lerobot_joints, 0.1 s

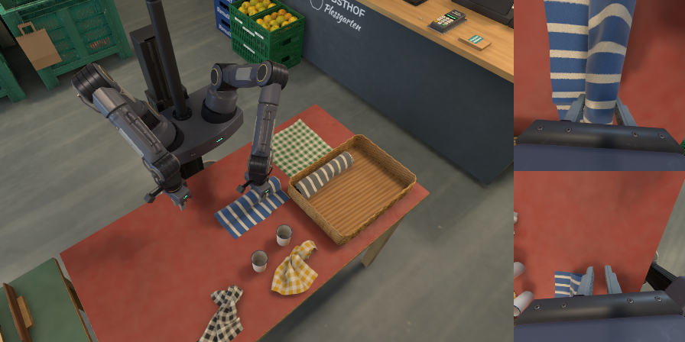R joints 3 19 -1 109 -25 53 87, 419 -267 172, 1 0 -100, -97 -25 -1, 20. L joints -10 60 14 85 -38 54 -43, 489 25 38, -8 1 -100, -100 1 8, 51. Torso joints 533. Base. Camera 1085 -428 1216, -47 36 -80, 62 78 -1
{"right_j1.pos": 2.7, "right_j2.pos": 19.0, "right_j3.pos": -1.2, "right_j4.pos": 109.1, "right_j5.pos": -24.9, "right_j6.pos": 52.8, "right_j7.pos": 87.3, "right_grip.pos": 18, "left_j1.pos": -10.1, "left_j2.pos": 60.4, "left_j3.pos": 14.5, "left_j4.pos": 85.1, "left_j5.pos": -38.5, "left_j6.pos": 54.1, "left_j7.pos": -43.0, "left_grip.pos": 46, "t1.pos": 533.3, "forward.pos": 0.0, "left.pos": 0.0, "turn_left.pos": 0.0}

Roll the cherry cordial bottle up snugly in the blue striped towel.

{"right_j1.pos": 2.7, "right_j2.pos": 19.0, "right_j3.pos": -1.2, "right_j4.pos": 109.1, "right_j5.pos": -25.0, "right_j6.pos": 52.7, "right_j7.pos": 87.3, "right_grip.pos": 18, "left_j1.pos": -8.3, "left_j2.pos": 64.4, "left_j3.pos": 16.8, "left_j4.pos": 76.8, "left_j5.pos": -33.8, "left_j6.pos": 64.2, "left_j7.pos": -48.6, "left_grip.pos": 37, "t1.pos": 533.5, "forward.pos": 0.1, "left.pos": -0.1, "turn_left.pos": 0.0}
